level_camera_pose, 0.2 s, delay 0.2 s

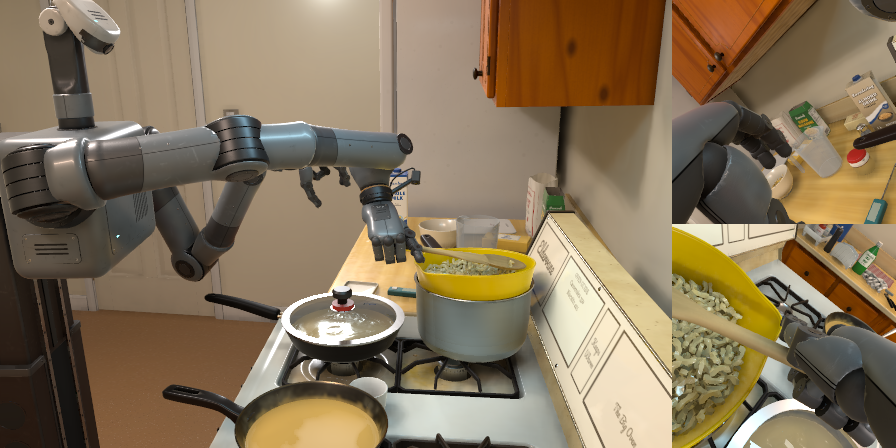R 106 411 1085, 12 99 5, 3 4 -100, 0, tips 57 100 78, 25 45 58, 6 44 53, -14 42 47. L -23 304 1331, 42 88 23, -76 48 -43, 65, tips 17 -6 124, 27 -87 124, 6 -88 125, -13 -40 67. Base. Camera 1507, -1 28 96, 100 3 0
R526603521512599505503504400000t500500500i500500500m500500500r500500500 L494576583542588523424548457065t500500500i500500500m500500500r500500500 B500500500

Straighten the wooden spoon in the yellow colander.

R527597507506600497532495405000i500501500m500501500r500501502 Li500500501m500501500
